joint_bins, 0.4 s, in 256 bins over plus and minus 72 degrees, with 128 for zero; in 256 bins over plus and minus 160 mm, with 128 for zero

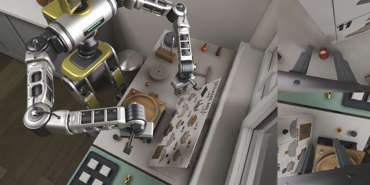R joints 90 41 -88 85 -90 92 -81, 510 -219 232, 0 0 -100, -82 -57 0, 38. L joints 65 38 -91 84 72 -72 25, 465 199 17, 0 0 -100, -40 -92 0, 45. Torso joints 464. Base. Camera 716 -427 1033, -36 40 -85, 78 62 -3

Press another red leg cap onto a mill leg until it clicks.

128 128 128 128 128 128 128 88 128 128 128 129 126 128 129 11 128 128 128 128
